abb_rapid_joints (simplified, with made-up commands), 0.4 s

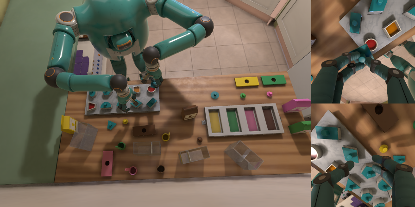R joints 101 41 -68 89 -89 95 -57, 505 -51 973, 3 -1 -100, 59 -81 2, 37, tips 0 -27 146, 12 26 146, -12 26 146. L joints 100 56 -64 109 -82 97 -69, 435 112 1006, 0 0 -100, -82 -57 0, 3, tips 0 12 145, 12 -14 146, -12 -4 145. Torso joints 454. Base. Camera 875 37 1841, -36 5 -93, 29 96 -6
T_ROB_R: MoveAbsJ [101.2,41.4,-68.2,89.2,-89.3,94.5,-56.5], v10, fine, tool0;
T_ROB_R: g_MoveTo 36.6;
T_ROB_R: Set_thumb [0.0,-27.4,145.6];
T_ROB_R: Set_index [11.5,26.4,146.5];
T_ROB_R: Set_middle [-11.5,26.2,146.3];
T_ROB_L: MoveAbsJ [99.5,55.6,-63.5,109.2,-81.9,97.4,-69.0], v10, fine, tool0;
T_ROB_L: g_MoveTo 3.4;
T_ROB_L: Set_thumb [0.0,11.5,144.8];
T_ROB_L: Set_index [11.5,-13.9,146.1];
T_ROB_L: Set_middle [-11.5,-4.1,144.7];
Set_torso [453.7];
Set_base [0.0,0.0,0.0];

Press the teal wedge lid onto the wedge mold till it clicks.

T_ROB_R: MoveAbsJ [100.8,45.3,-67.6,84.1,-88.3,95.6,-48.6], v150, fine, tool0;
T_ROB_R: g_MoveTo 36.5;
T_ROB_R: Set_thumb [0.0,-26.8,145.0];
T_ROB_R: Set_index [11.5,26.1,146.4];
T_ROB_R: Set_middle [-11.5,26.5,146.4];
T_ROB_L: MoveAbsJ [102.5,43.0,-66.8,109.3,-83.9,95.0,-48.1], v300, fine, tool0;
T_ROB_L: g_MoveTo 0.0;
T_ROB_L: Set_thumb [0.0,7.9,143.4];
T_ROB_L: Set_index [11.5,-9.3,144.5];
T_ROB_L: Set_middle [-11.5,-4.5,144.7];
